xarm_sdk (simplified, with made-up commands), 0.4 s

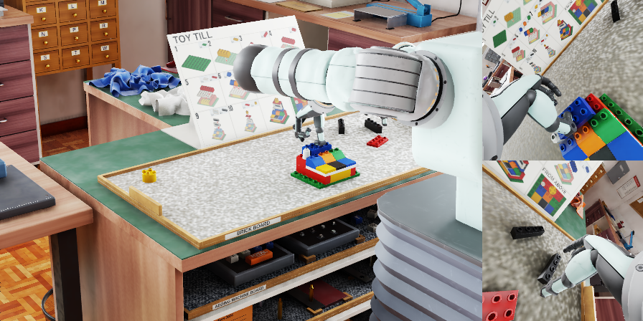R 622 -336 46, 1 0 -100, 97 -24 0, 54, tips 13 -6 104, 13 84 105, 5 37 62. L 519 -20 67, -8 0 -100, -100 -5 8, 23, tips 12 -15 89, 13 -64 91, 6 -36 62. Camera -785 1135 723, 75 -55 -37, -59 -81 1
right.set_servo_cartesian([622.1, -336.0, 45.5, 179.7, -0.2, 76.3])
right.set_gripper_position(569)
right.move_thumb(12.6, -6.0, 104.4)
right.move_index(12.5, 84.4, 105.0)
right.move_middle(5.4, 36.7, 62.2)
left.set_servo_cartesian([518.8, -20.0, 66.5, 175.5, 0.1, -87.0])
left.set_gripper_position(238)
left.move_thumb(11.8, -15.2, 89.5)
left.move_index(13.3, -64.4, 91.3)
left.move_middle(5.5, -36.3, 62.0)

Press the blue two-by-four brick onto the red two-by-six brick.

right.set_servo_cartesian([625.6, -335.7, 43.2, 179.9, -0.2, 76.3])
right.set_gripper_position(566)
right.move_thumb(12.7, -6.4, 104.1)
right.move_index(12.6, 84.9, 104.8)
right.move_middle(5.4, 36.9, 61.8)
left.set_servo_cartesian([520.4, -18.3, 75.3, 175.9, 0.1, -87.0])
left.set_gripper_position(254)
left.move_thumb(14.1, -13.2, 91.5)
left.move_index(13.2, -64.4, 91.2)
left.move_middle(5.5, -36.1, 61.3)
